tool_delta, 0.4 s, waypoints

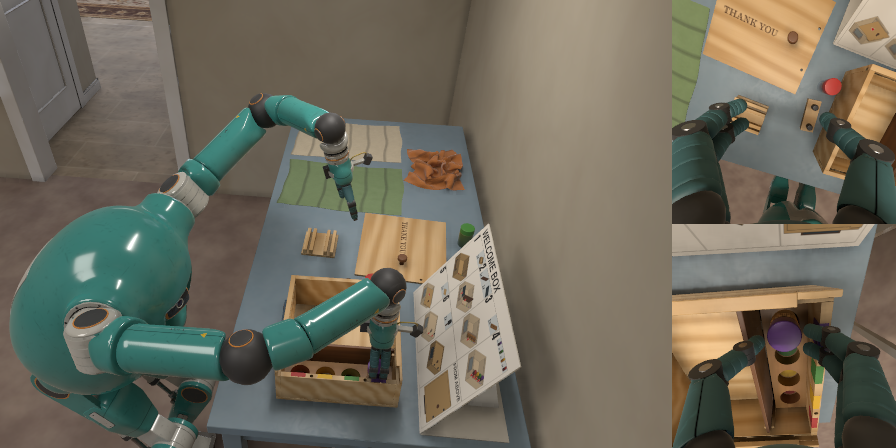R 130 991 738, 0 100 -1, -7 -1 -100, 43, tips 0 -30 145, 12 29 147, -12 29 147. L 68 855 1134, 25 97 6, 21 1 -98, 80, tips 0 49 145, 12 -48 147, -12 -48 147. Base. Camera 1090, 2 63 77, 100 -4 0

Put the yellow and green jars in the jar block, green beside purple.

R500500480500500500501t500500500i500501500m500500500 L500500500500500500499t500500500i500499500m500500499 B500500500
